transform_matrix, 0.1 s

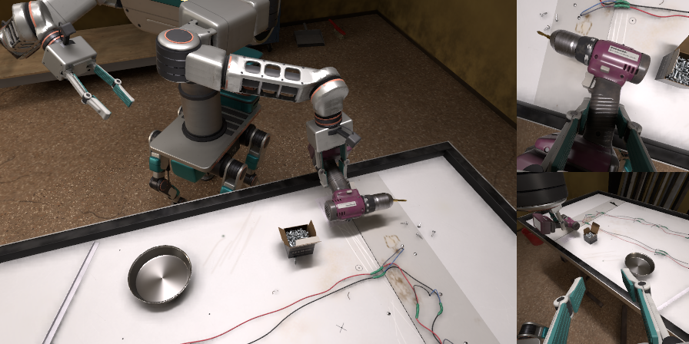R 535 138 303, 10 82 -57, 98 2 19, 66. L 334 652 113, 3 24 -97, 73 -67 -14, 43. Camera 1010 775 844, -60 -31 -74, -46 89 1
right matrix: -0.163 0.982 0.096 0.535 0.575 0.016 0.818 0.138 0.802 0.189 -0.567 0.303; gripper: 0.066
left matrix: 0.681 0.732 0.026 0.334 0.707 -0.667 0.236 0.652 0.190 -0.142 -0.971 0.113; gripper: 0.043

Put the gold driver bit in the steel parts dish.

right matrix: -0.163 0.982 0.097 0.535 0.574 0.015 0.818 0.137 0.802 0.189 -0.566 0.303
left matrix: 0.808 0.576 0.122 0.330 0.543 -0.809 0.224 0.644 0.228 -0.115 -0.967 0.107; gripper: 0.033
